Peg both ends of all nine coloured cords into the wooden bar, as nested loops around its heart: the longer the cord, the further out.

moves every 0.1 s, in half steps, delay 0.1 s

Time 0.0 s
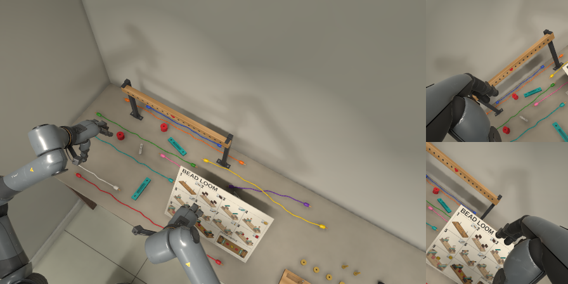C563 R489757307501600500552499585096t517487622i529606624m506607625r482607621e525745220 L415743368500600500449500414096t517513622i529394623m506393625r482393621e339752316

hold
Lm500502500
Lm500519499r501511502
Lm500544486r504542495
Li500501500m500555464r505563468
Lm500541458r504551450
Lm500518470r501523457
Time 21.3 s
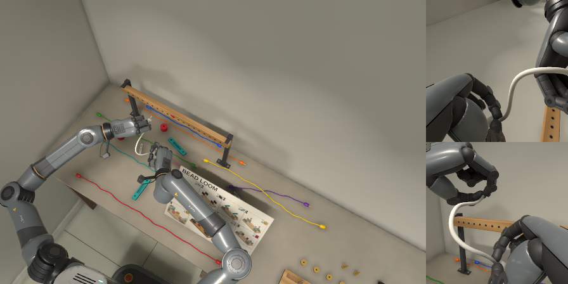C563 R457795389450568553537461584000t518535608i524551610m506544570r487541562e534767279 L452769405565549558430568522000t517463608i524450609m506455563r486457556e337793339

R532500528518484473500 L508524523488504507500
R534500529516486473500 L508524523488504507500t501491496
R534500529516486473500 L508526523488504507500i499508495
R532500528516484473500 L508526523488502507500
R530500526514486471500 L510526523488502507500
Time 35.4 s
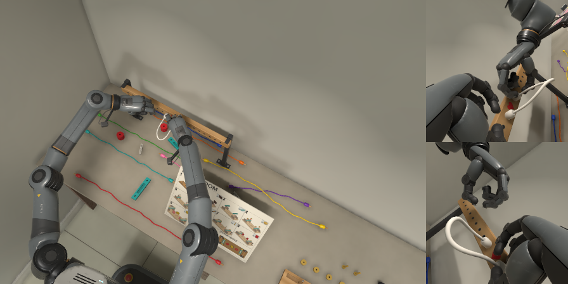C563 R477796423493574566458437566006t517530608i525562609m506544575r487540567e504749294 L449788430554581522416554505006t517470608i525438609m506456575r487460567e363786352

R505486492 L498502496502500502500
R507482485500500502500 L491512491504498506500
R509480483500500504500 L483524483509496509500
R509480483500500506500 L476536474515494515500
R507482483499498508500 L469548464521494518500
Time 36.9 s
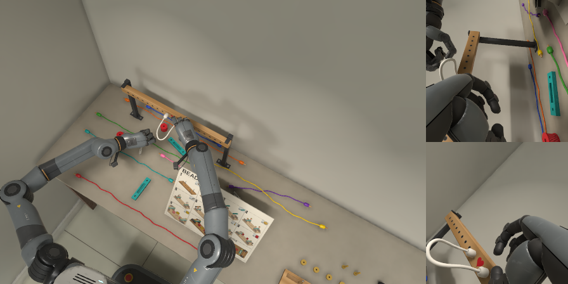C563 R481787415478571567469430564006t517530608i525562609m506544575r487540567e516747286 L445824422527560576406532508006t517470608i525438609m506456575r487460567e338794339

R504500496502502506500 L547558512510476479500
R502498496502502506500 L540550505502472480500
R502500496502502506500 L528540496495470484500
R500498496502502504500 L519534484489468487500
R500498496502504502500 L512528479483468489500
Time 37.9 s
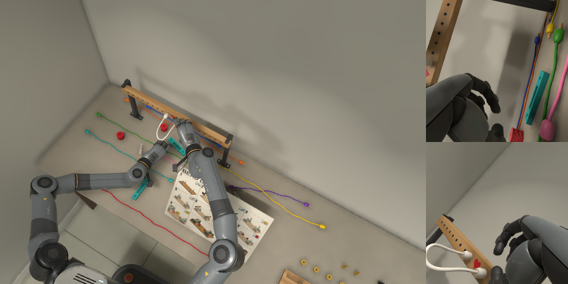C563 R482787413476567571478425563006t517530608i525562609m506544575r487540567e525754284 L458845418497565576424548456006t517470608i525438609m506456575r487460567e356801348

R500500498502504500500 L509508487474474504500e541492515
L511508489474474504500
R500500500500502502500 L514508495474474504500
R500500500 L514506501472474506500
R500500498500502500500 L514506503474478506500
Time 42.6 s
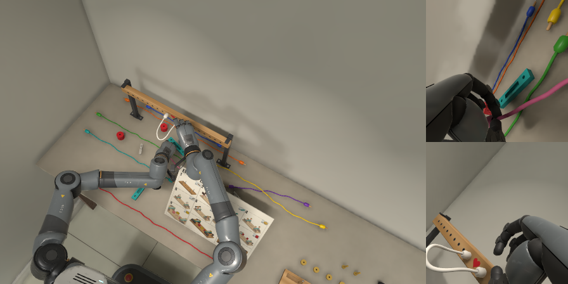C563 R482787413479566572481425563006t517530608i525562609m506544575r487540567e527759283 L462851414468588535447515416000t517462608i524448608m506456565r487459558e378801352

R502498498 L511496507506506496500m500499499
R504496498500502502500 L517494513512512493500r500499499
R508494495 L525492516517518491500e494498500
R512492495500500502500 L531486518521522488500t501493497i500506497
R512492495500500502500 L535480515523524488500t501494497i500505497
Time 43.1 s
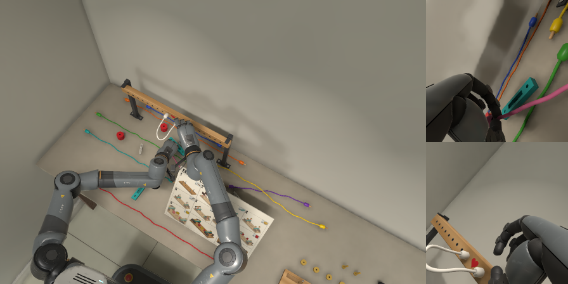C563 R483786413479566572483425563006t517530608i525562609m506544575r487540567e528758282 L466850417474586543442522421000t517462608i524448608m506455563r486458557e377801352

R513492493500502502500 L535476509525526488500t501493497i500506497
R513490493498502502500 L532472504527526488500t501492496i499507496
R515490493498502502500 L530464498527526488500t501490495i499508495
R517490493500502502500 L527456492525526488500t501489494i499510494
R519492492500502504500 L525450486525526488500t502487493i499511493
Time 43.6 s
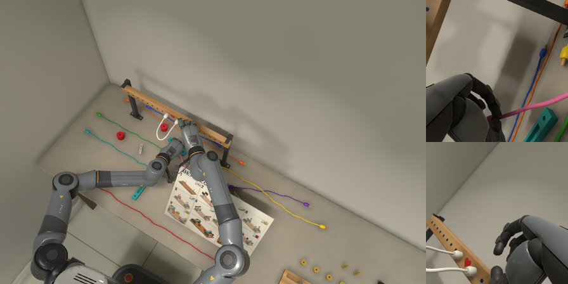C563 R487784411478566572485425564006t517530608i525562609m506544575r487540567e529756280 L477841420498573568429547447000t517462608i524448608m506455563r486457556e374802352

R521492492 L525444480527526488500t502486492i499512492e478496498
R521492490500500502500 L520434476527526490500e478488500
R521492490500502502500 L516424473527526492500e478488500
R521492490500502504500 L510414471525524492500e472484498
R521492492 L506406471523524492500e470478498
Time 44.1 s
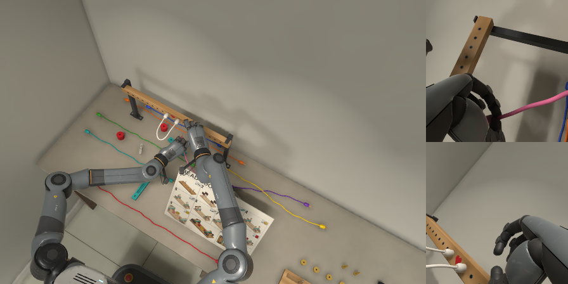C563 R492782409477565573488424564006t517530608i525562609m506544575r487540567e531754276 L484823415523553582425563479000t517462607i524449608m506455563r486457556e368801351

R518496495500502504500 L498400472524524494500e464470497
R510498495 L488398471520522496500
R504498496498500504500 L478396472516522497500
R496500496 L468400472512522499500
R484504497498500502500 L455406469508520499500e440462479
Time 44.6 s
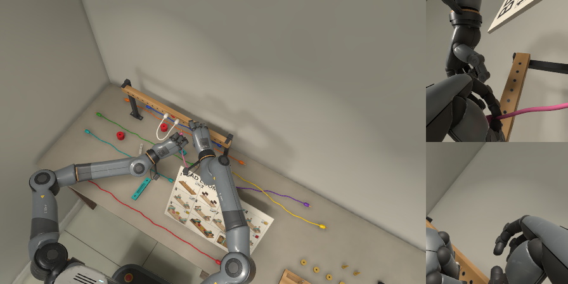C563 R496781407476564573491424564006t517530608i525562609m506544575r487540567e532753274 L483796407543535583427568509000t517462607i524449608m506455563r486457556e357793350

R476508498498502504500 L445410466504520498500e438466471
R468510498498500504500 L439416461500522498500
R464510499498500504500 L436426457498524498500
R458512499496500504500 L440438454494522496500
R460512499 L449450460492520497500
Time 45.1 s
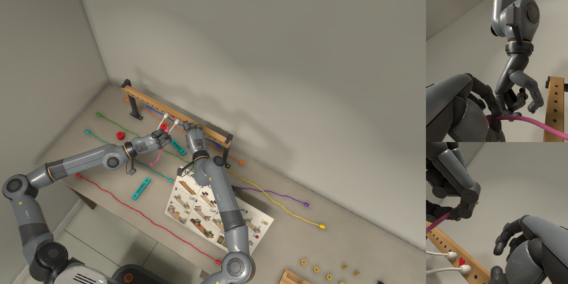C563 R489783407474565572494425566006t517530608i525562609m506544575r487540567e534758276 L468772396559531574431568526000t517462607i524449608m506455563r486457556e341788342

R470508498498498502500 L463464469494516496500
R484506499498498502500 L478480480496510496500
L493492488
R498500498 Lt501490495i499508495
Lt501494497i500505497
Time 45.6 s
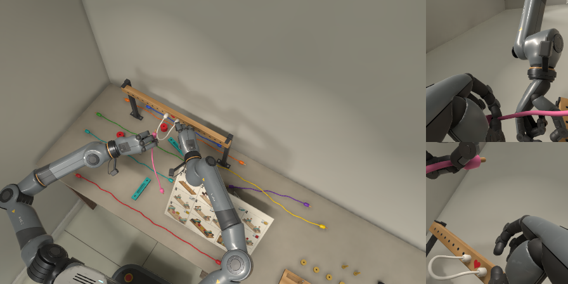C563 R482785406472566570495426567006t517530608i525562609m506544575r487540567e533761278 L460764388568533565436570531000t517462607i524449608m506455563r486457556e335795337

hold
L498498500
hold
L500500500 B503500502
B513500509
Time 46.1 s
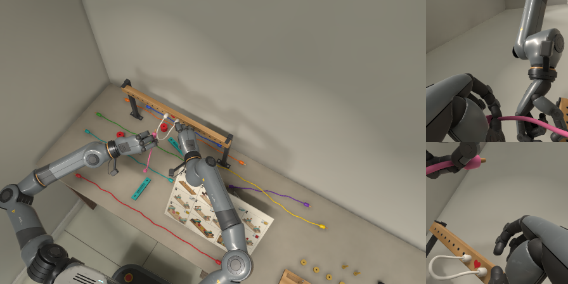C563 R482785406472566570495426567006t517530608i525562609m506544575r487540567e534761277 L460764388568533565436571531000t517462607i524449608m506455563r486457556e335795337

B523500518
L503504510498500500500 B525501522
B515500516
hold
hold
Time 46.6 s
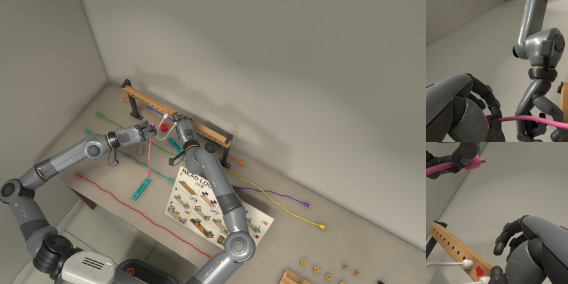C563 R479786419468566568492427568006t517530608i525562609m506544575r487540567e535761291 L457765400565534568435571527000t517462607i524449608m506455563r486457556e334795341

hold
hold
hold
hold
L500500498
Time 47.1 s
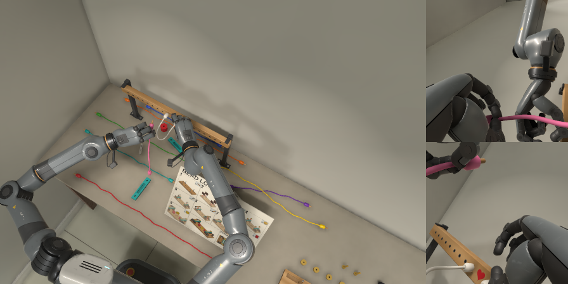C563 R478784416469566569492426567006t517530608i525562609m506544575r487540567e535761290 L457763397565533568435571528000t517462607i524449608m506455563r486457556e334795341

hold
hold
hold
hold
hold
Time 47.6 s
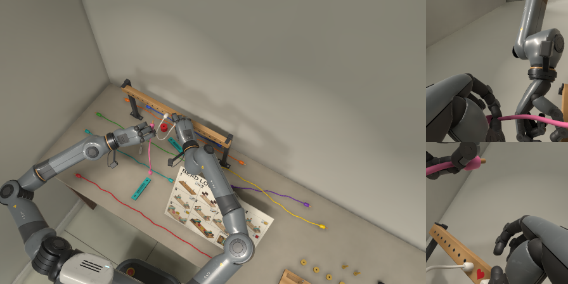C563 R479785417469566569492426567006t517530608i525562609m506544575r487540567e536761290 L457764397566533568435571528000t517462607i524449608m506455563r486457556e335795341

hold
R498500494498500502500 L498496498
R493502492494502506500 L498494500
R489504487489502511500 L494492500502502500500
R484506479483504515500 L492488501
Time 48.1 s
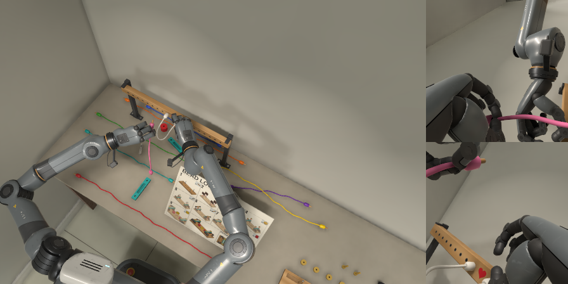C563 R478785416468566568494427568006t517530608i525562609m506544575r487540567e536761290 L457763398566533568435571528000t517462607i524449608m506455563r486457556e335795341

R480508471479504520500 L490484501502504500500
R475510466476506522500 L488480501
R473512464474506524500 L486480501502504500500
R469512462474506524500 L486480501502504498500
R469514462474508522500 L486480503502504498500
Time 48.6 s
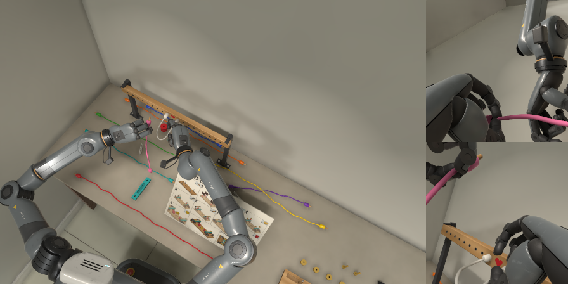C563 R471788408457571555510443581006t517530608i525562609m506544575r487540567e536756288 L454759398568532566436570531000t517462607i524449608m506455563r486457556e335797341

R467514460476508524500 L486480503502504500500
R467516460476508524500 L486480501504504500500
R467518460476510524500 L488480501
R465520461476510524500 L486482501502502500500
R465522461476510524500e500500500 L486480501502504500500
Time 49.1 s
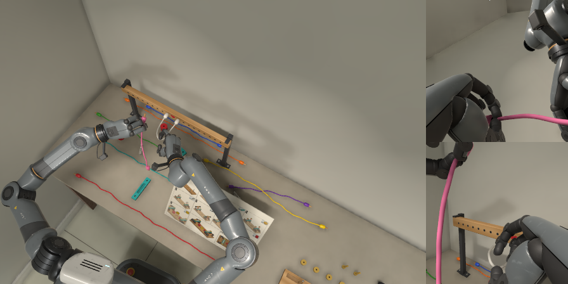C563 R462792397445572542528468591006t517530608i525562609m506544575r487540567e537756286 L450753398570530565438570535000t517462607i524449608m506455563r486457556e335798341

R465524463476510524500e498496500 L486480501502504500500
R467528464476510524500 L486480501504504498500
R469532468478510526500 L484480501504504498500
R470536472478512526500 L486482501502504500500
R470538476478512524500 L486480501502504500500
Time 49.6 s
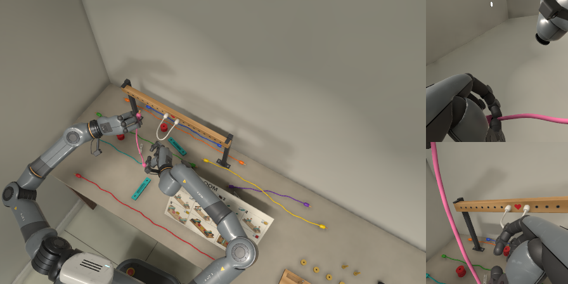C563 R453798387433566534540494591006t517530608i525562609m506544575r487540567e537757287 L447748399573527563440570539000t517462607i524449608m506455563r486457556e336799341

R472540480480510524500 L484480501502504500500
R477538484484510523500 L486484501502504500500
R483534487485508519500 L490486501502504500500
R489522493489506513500 L494490500502502500500
R496514496493504509500 L496494500
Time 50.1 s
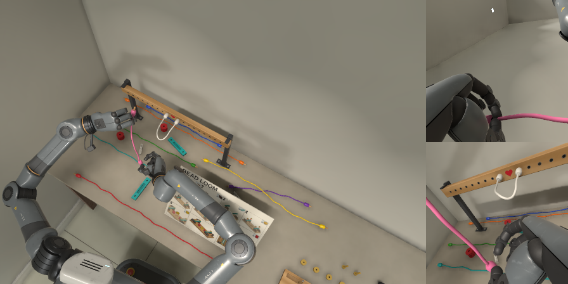C563 R446808382422555530548520585006t517530608i525562609m506544575r487540567e537763290 L443744399575526561441569543000t517462607i524449608m506455563r486457556e336798341

R498506498
hold
L500500500
hold
hold
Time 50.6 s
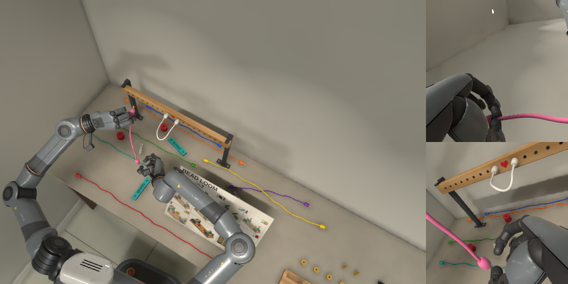C563 R444811381420552530549527583006t517530608i525562609m506544575r487540567e537764290 L442743399575526561442569543000t517462607i524449608m506455563r486457556e336798341

hold
hold
hold
hold
hold
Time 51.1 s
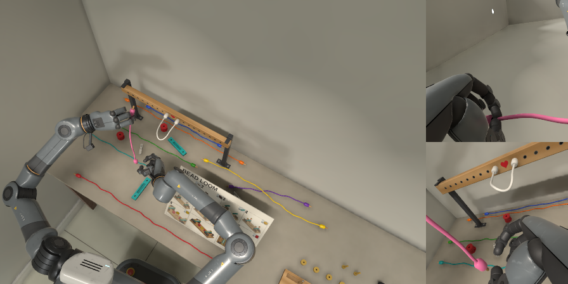C563 R444811381420552530548527583006t517530608i525562609m506544575r487540567e537764290 L442743399575526561442569543000t517462607i524449608m506455563r486457556e336798342

hold
hold
hold
hold
hold
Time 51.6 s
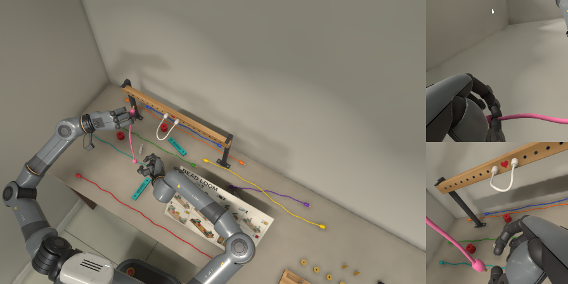C563 R444811381420552530548526583006t517530608i525562609m506544575r487540567e537764290 L442743399575526561442569543000t517462607i524449608m506455563r486457556e336798342

hold
hold
R496500502
R490500505498500498500
R483498511496500496500
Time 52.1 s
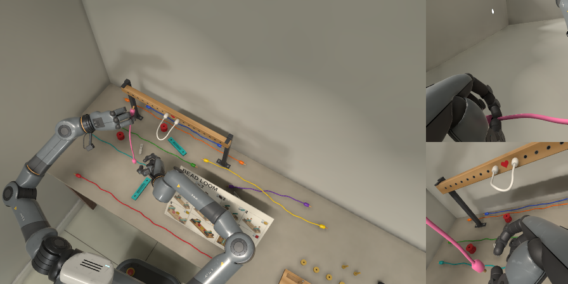C563 R444811381420553530549527583006t517530608i525562609m506544575r487540567e537765291 L442743399575526561442569543000t517462607i524449608m506455563r486457556e336798342

R477496514496500496500
R481496512496502498500
R488498507496502498500
R494498504
hold
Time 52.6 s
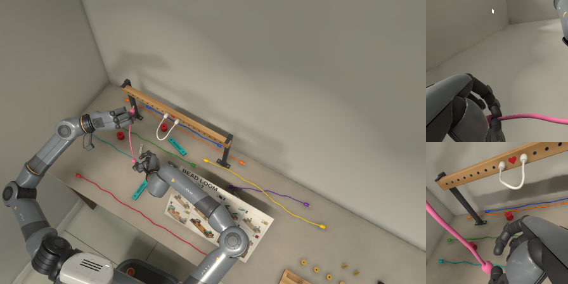C563 R439811384422556528550529582006t517530608i525562609m506544575r487540567e532764295 L442743399575526561442569543000t517462607i524449608m506455563r486457556e336798341

hold
hold
R490500503
R480502506502498502500
R477502508
R479500508500500500500
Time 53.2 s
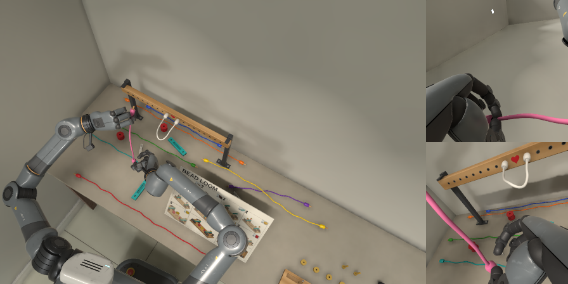C563 R437811385421555528549529582006t517530608i525562609m506544575r487540567e530764297 L442743399575526561442569543000t517462607i524449608m506455563r486457556e336798342

R486500505
hold
hold
R500498498
hold
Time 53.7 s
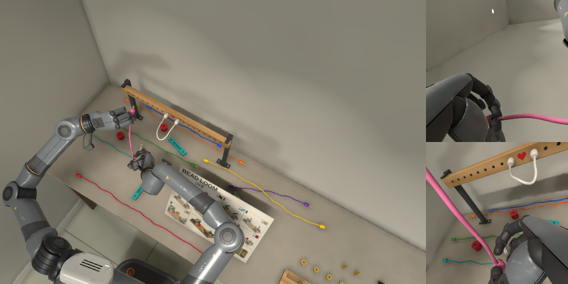C563 R434811386421555528549529582006t517530608i525562609m506544575r487540567e528764299 L442743399575526561442569543000t517462607i524449608m506455563r486457556e336798341

hold
R500500500t500506500i499496500
hold
Ri499495500
Rt500503500i499495500
hold
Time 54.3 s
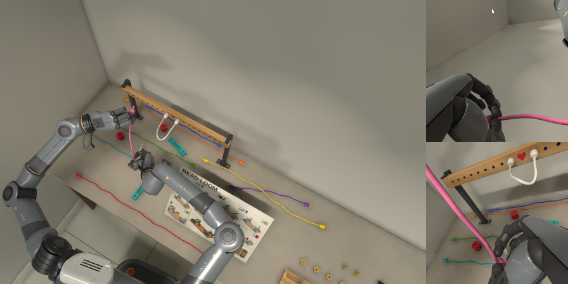C563 R434811386421555528549529582000t517535608i525558609m506544575r487540567e528764299 L442743399575526561442569543000t517462607i524449608m506455563r486457556e336798342

R500500500t500503500i499495500
Rt500498500i499495500
Ri499495499
Ri499494498
Rt501502499i500497499
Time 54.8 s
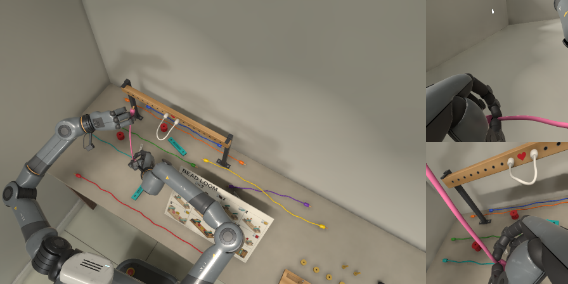C563 R434811386421555528549529582000t517534608i524552609m506544575r487540567e528764299 L442743399575526561442569543000t517462607i524449608m506455563r486457556e336798342

Rt501507497i500496497m500500499r500500499
Rt501509496i499494496m500500497r500500497
hold
Rt501508497m500500497r500500497
Rm500500497r500500497
